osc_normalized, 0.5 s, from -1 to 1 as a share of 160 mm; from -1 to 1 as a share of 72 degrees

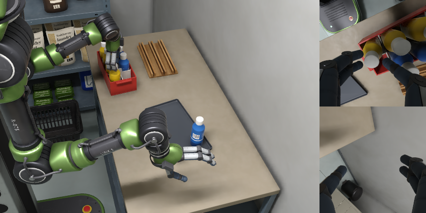R 524 -288 238, 78 -11 -62, 61 -9 78, 100, tips 0 -59 146, 12 58 147, -12 58 147. L 363 350 148, -2 -3 -100, 41 91 -3, 35, tips 0 27 145, 12 -25 146, -12 -25 147. Base. Camera 249 -890 1153, 17 68 -71, 98 -22 3

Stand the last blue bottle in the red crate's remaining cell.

[0.000, 0.000, 0.000, 0.000, 0.000, 0.000, -0.59, 0.000, 0.000, 0.000, 0.000, 0.000, 0.000, 0.000, 0.000, 0.000, 0.354, -0.488, 0.239, 0.001, -0.005, -0.042, 0.34, 0.000, 0.007, 0.000, 0.000, 0.000, 0.000, 0.000, 0.000, 0.000, 0.000, 0.000, 0.000]
